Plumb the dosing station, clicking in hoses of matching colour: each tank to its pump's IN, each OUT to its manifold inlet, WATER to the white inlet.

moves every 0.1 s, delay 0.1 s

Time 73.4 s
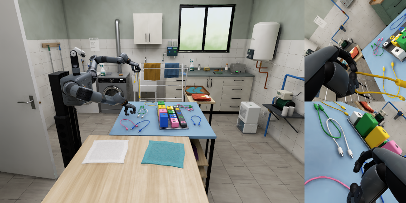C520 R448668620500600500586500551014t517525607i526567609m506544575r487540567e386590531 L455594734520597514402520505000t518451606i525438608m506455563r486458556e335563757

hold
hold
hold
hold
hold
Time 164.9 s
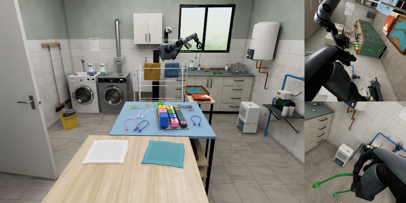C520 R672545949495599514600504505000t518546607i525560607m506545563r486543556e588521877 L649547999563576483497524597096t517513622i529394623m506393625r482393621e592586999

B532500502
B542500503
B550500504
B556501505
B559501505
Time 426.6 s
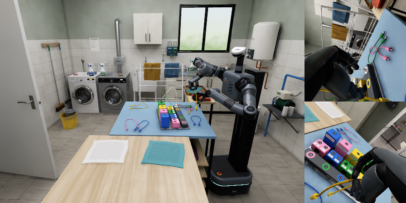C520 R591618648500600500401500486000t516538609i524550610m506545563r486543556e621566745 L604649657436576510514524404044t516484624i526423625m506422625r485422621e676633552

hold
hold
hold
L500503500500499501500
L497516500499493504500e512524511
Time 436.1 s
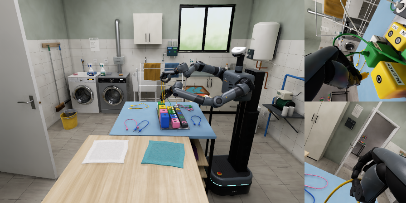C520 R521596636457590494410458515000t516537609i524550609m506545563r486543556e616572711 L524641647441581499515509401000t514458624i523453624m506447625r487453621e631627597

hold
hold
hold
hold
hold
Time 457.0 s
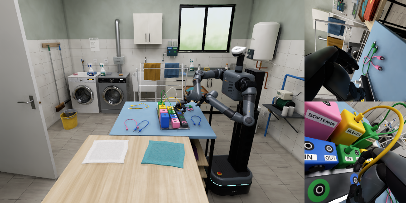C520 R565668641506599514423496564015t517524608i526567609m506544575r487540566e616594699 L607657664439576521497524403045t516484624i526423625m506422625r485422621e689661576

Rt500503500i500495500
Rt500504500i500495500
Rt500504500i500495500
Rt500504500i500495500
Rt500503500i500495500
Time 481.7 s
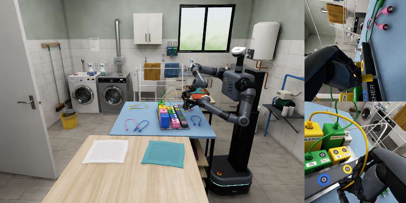C520 R577647657494600492439502580000t514543607i524547608m506545563r486543557e614580728 L580668658426567496527524407000t516461625i524444626m506448625r487449621e685666586

Lt501489496i499508497m500503498
Lt501489496
hold
Li499508498
hold
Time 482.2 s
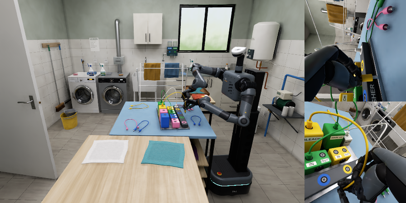C520 R577647657494600492439502580000t514543607i524547608m506545563r486543557e614580728 L580668658426567496527524407000t516460625i524444625m506449625r487452621e685666586

Ri499487490
R500498500t505509495i500493493m500499503r500499502
R500496500t504503499i500498498m500498507r500498506
Rt503493501i501509501m500500507r500499507
Rt502487502i501515501m500499508r500499506
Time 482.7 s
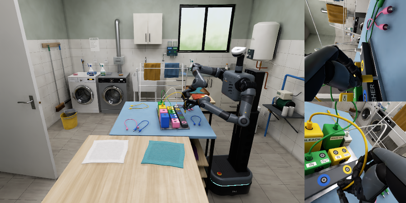C520 R577647657494600492439502580000t515542607i524549609m506543568r487541560e614580729 L580668658426567496527524407000t516461625i524445626m506449624r487452621e685666586

Rt502483501i502522500m500500506r500499505
Rt500486501i502521499m500500504
Ri501512499
Rt500497499i500501500
Ri500495501
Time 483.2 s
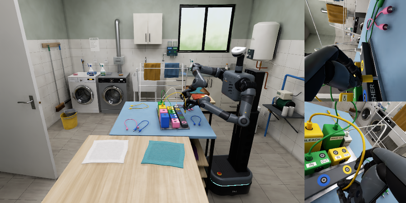C520 R577646657494600492439502580019t517524609i527574608m506544575r487540567e614579729 L580668658426567496527524407000t516461625i524445626m506449624r487452621e685666586

hold
hold
R500499500
R501496501
R501491502
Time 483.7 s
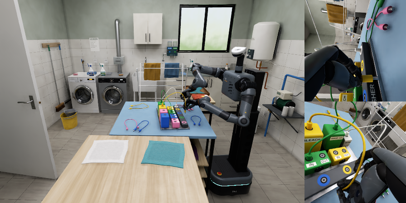C520 R577646657494600492439502580017t517524607i526569609m506544575r487540567e614579729 L580668658426567496527524407000t516461625i524445626m506449624r487452621e685666586

R502482504
R503474506e505485508
R505469509e509473509
R505465513e511471511 L500498501
R504464517e513473517 L500494502
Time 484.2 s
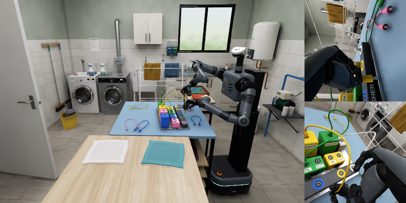C520 R579634661494599492439502579017t517524607i526569609m506544575r487540567e616572732 L579668658426567496527524407000t516461625i524445626m506449624r487452621e685666586

R503465520500499500500t500499500i500501500e517471520 L499489504500502499500
R502468523500496500500e518476524 L497481510500505499500
R502472524500493499500t500498500e517486529 L495474516501508499500
R501477527499488499500i500501500e518493536 L490474520501510499500
R500481530499483500500t500498500i500502500 L483478520501511499500
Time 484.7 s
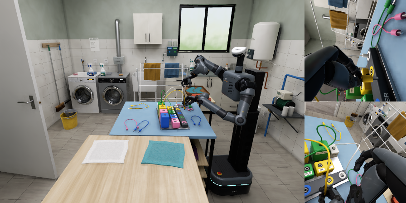C520 R580616672495599491433503574018t517522607i526570609m506544575r487540567e625560744 L578659664427568503519524405000t516461625i524445626m506449624r487452621e678664586

R499484533499479501500 L473485515501508499500
R498487535499476501500t500498500i500502500 L464491507500505499500
R498489535499475500500 L457495501500503500500
R498491533500475500500t500498500i500501500 L454497497
R498493532500475501500i500501500 L456500495
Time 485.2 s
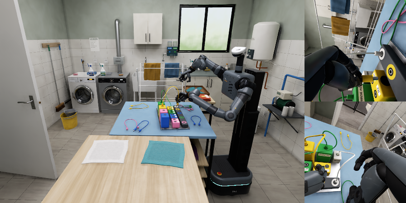C520 R579609691499599487408504540022t517520607i526573609m506544575r487540567e639562769 L559653669429570512508524403000t516461625i524445626m506450624r487452621e659657590

R498493531499475500500i500501500 L461502495
R499493530499476500500 L473503496
R498493528499478501500 L484502497
R499495522499483500500 L493501498
R500496515500488500500
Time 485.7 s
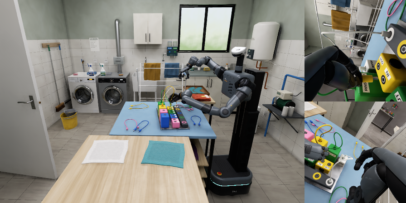C520 R578605707504599486400504497023t517519607i526574609m506544575r487540567e659567784 L544654667429569512508525403000t516461625i524445626m506450624r487452621e649650595

R500498507500494500500
hold
hold
hold
L498503501
L497506502
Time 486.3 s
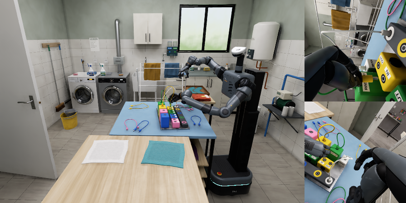C520 R578604710505599486401504489023t517519607i526574609m506544575r487540567e662568786 L544654667429569512508525403000t516461625i524445626m506450624r487452621e648650595

L496508503
L497507503
L498505502
L499504501
L500504500
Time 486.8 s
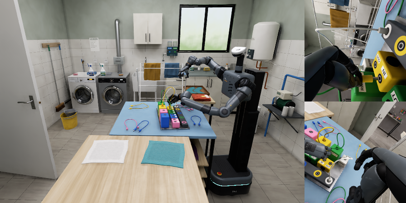C520 R578604710506599486401504489023t517519607i526574609m506544575r487540567e662568786 L542658668429569512508525403000t516461625i524445626m506450624r487452621e648651597

L501505500
L504505500
L505505499
L504504499
Lm500501500
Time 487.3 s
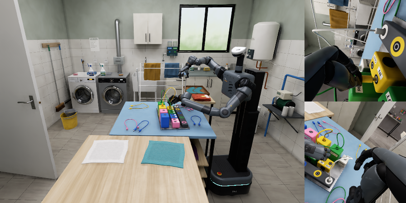C520 R578604710506599486401504489023t517519607i526574609m506544575r487540567e662568786 L543659668429569512508525403000t516461625i524445626m506450624r487452621e649652597

hold
hold
L499507499500500499500
L498512498499500498500
L498515498
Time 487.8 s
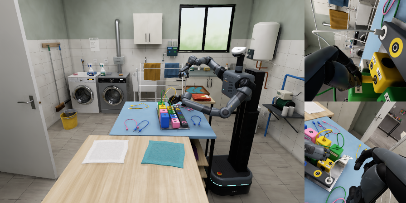C520 R578604710505599486401504489023t517519607i526574609m506544575r487540567e662568786 L543660668429569512507525403000t516461625i524445626m506451624r487452621e650652597

L498516499499500498500
L498520499
L498522497498500498500
L497524496497500497500
L496525496497500496500
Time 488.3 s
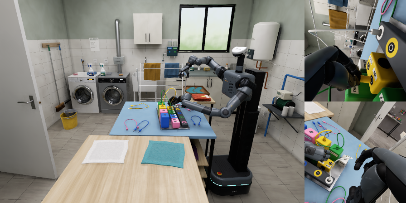C520 R579604710505599486401504489023t517519607i526574609m506544575r487540567e662568786 L544662669429569513507525403000t513458624i524442626m506449625r487452621e650652597

L495521497
hold
hold
L496513498499500499500t506491498i499513496
L498507499500500500500t506499500i499507498m500499499r499494501
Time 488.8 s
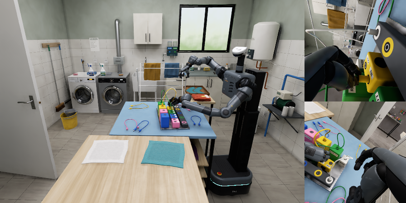C520 R579604710505599486401504489023t517519607i526574609m506544575r487540567e662568786 L544664668430570512507524403000t511456623i525440627m506447626r487452621e650652597

L499500500t505512501i501495498m500487500r499487501
L500495500t505521500i501485499m500483499r498477500
L500495500t505523500i502484499m500483499r498483499
Lt503517499i501490499
L502497500t501507500i500498499r499495500
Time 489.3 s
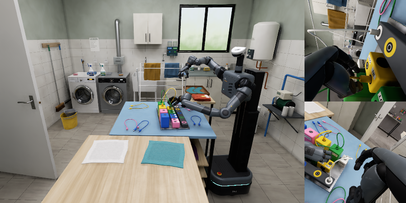C520 R577605709506599486401504489023t517519607i526574609m506544575r487540567e662568786 L544663668430570512507524403027t517474624i526429626m506431625r486432621e650652596

L505498500t500501500m500499500
L510499501
L515500501r500499500
L516498501t499499500
L514494501
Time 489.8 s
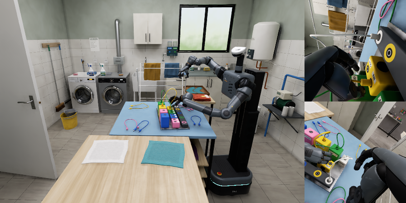C520 R578604710506599486401504489023t517519607i526574609m506544575r487540567e662568786 L548662669430570512507524403037t517480623i526427625m506427624r485427621e652654595

L519488502
L526482503
L532477503
L535473503
L535472501
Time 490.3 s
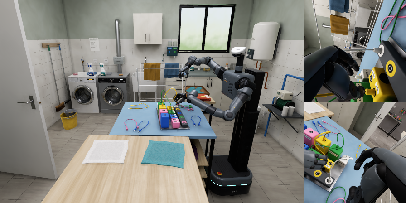C520 R578604710506599486401504489023t517519607i526574609m506544575r487540567e662568786 L560654670429570512508524403036t517480623i526427625m506427624r485427621e657656591

L532472496500501499500
L527472487
L521473478
L515472467500501498500
L511472458
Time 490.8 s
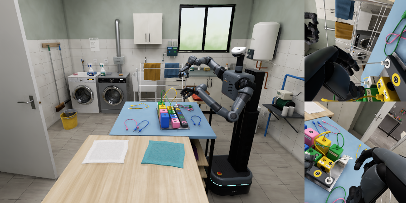C520 R578604710506599486401504489023t517519607i526574609m506544575r487540567e662568786 L576639665430570512508524403036t517480623i526427625m506427624r485427621e661655584

L508473453500500498500
L505474451500500498500
L503474450500500498500
L503475450500500497500e503490484
L503475451
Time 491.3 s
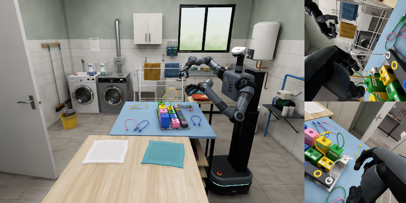C520 R578604709506599486401504489023t517519607i526574609m506544575r487540567e662568786 L581624640433573513508524403036t517480623i526427625m506427624r485427621e665650572

L502475451500500498500
L503475452500501498500
L503476454500501498500
L502482464
L501487475
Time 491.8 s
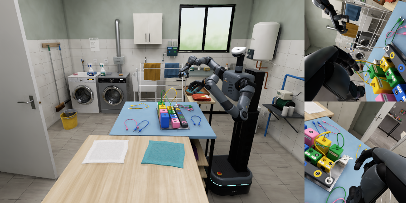C520 R578604709505599486401504489023t517519607i526574609m506544575r487540567e662568786 L583611615436576513508524403036t517480623i526427625m506427624r485427621e666643564

L500493488
hold
L500500500
hold
hold
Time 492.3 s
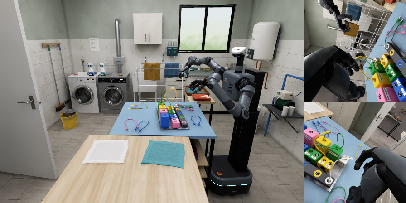C520 R578604710505599486401504489023t517519607i526574609m506544575r487540567e662568786 L584608608436576513508524403036t517480623i526427625m506427624r485427621e666641562

B501500505
B502500515
L499500500 B503500527
R499500498 L499500498 B504500538
B506500547
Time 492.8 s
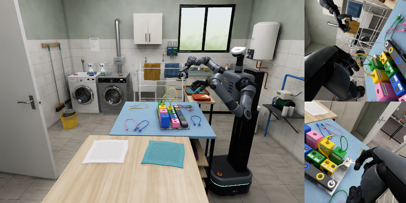C520 R575604703506599486401504484023t517519607i526574609m506544575r487540567e657568784 L586608602436576510513523404036t517480623i526427625m506427624r485427621e669641560

R500500497 B507500556
R500500498500499500500 L501501499501499500500 B507500563
B508501569
L501499499500500500500 B509501573
B510501577
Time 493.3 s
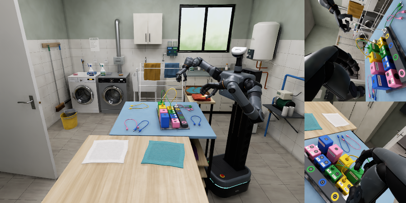C520 R567604669509599488408504461023t517519607i526574609m506544575r487540567e630568769 L601608574435576495536524410036t517480623i526427625m506427624r485427621e691641553

L500500499 B510501579
R500500499 B510501580
B509501579
B509501577
B509501573
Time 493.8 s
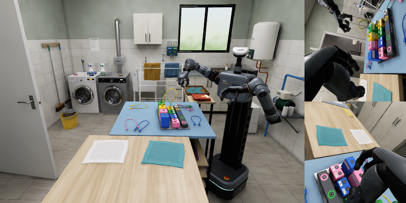C520 R569604625513599491423504436023t517519607i526574609m506544575r487540567e600568739 L629608544440576476560524424036t517480623i526427625m506427624r485427621e721641551

B508501568
B507501561
B507501553
R500500502 B506501544
L499500501 B504500535
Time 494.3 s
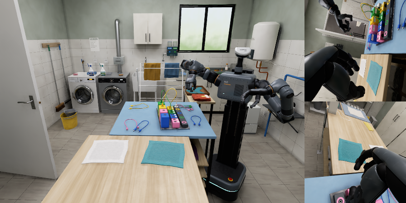C520 R579604592514599495441504420023t517519607i526574609m506544575r487540567e582568709 L658608527447576463576524440036t517480623i526427625m506427624r485427621e746641556

B503500525
R499499502 L499499502 B502500515
R499499502 L498499502
hold
hold
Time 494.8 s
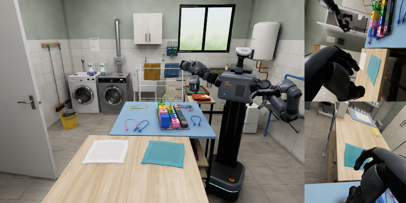C520 R583604583514599496446504416023t517519607i526574609m506544575r487540567e578568698 L666608524449576459580524446036t517480623i526427625m506427624r485427621e754641559

hold
hold
R496500506500503500500
R490501514500507500500
R482501527500513500500
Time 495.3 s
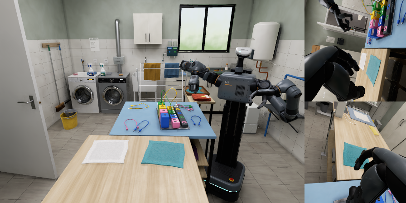C520 R583604585514599495444504417023t517519607i526574609m506544575r487540567e578568699 L665608524449576459580524445036t517480623i526427625m506427624r485427621e753641559

R475501537499519500500
R471502543499522500500
R470502544500523500500i500499500
R469502543500523500500t500501500
R469502543500523500500
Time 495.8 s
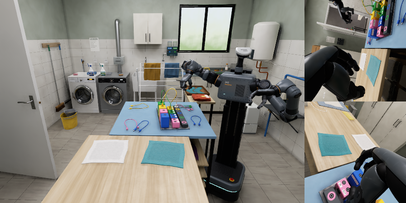C520 R567605606511599488417503444023t517519607i526573609m506544575r487540567e586572715 L665608524449576459580524445036t517480623i526427625m506427624r485427621e753641558

R469502544500523500500
R469502545500523500500e519508522
R469502545500523500500
R469502544500523500500
R469503543500523500500t500501500i500499500
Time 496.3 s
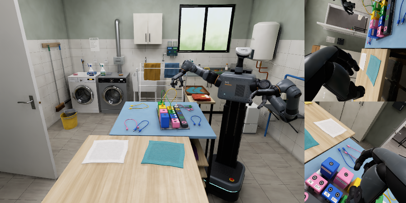C520 R549606630506598483401503485022t517520607i526573609m506544575r487540567e597575729 L665608524449576459580524445036t517480623i526427625m506427624r485427621e753641559

R469502543500523500500
R470502543500523500500e510502507
R470502543500523500500t500499500e507502505
R469502544500523500500t500501500
R469502544500523500500t501500500
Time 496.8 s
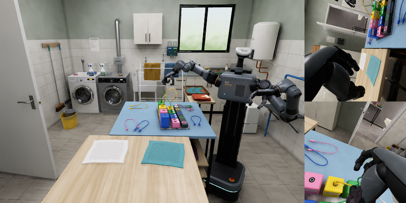C520 R532608654498598482404504528021t517520607i526572609m506544575r487540567e604576734 L665608524449576459580524445036t517480623i526427625m506427624r485427621e753641559

R469502544500523500500t501503500i500497499m500500499r500500499
R469502543500523500500t500501500i500499500m500501500r500500501
R469502543500523500500t500503499i500497499m500500499r500500499e495499497
R469503543500523500500t500499500i500500501m500500501r500500501e493500496
R470504542499522501500t500499500e492499494
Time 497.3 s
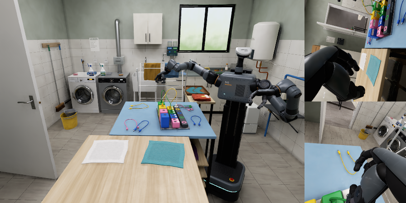C520 R514609678491598483425505566018t518523607i526570609m506544574r487540566e604574733 L665608524449576459580524445036t517480623i526427625m506427624r485427621e753641559

R471506542500521501500i500501500
R473510540500520500500t500501500
R475514537500518500500t500501500
R477518535500515501500
R479522533500513501500
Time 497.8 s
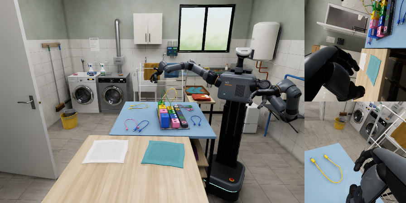C520 R499614699486598487455505589018t518523607i526570609m506544575r487540567e599573729 L665608524449576459580524445036t517480623i526427625m506427624r485427621e753641558

R482526530500512500500
R485530527500510500500
R487535524500507501500
R489539522500505501500
R492542521500503500500
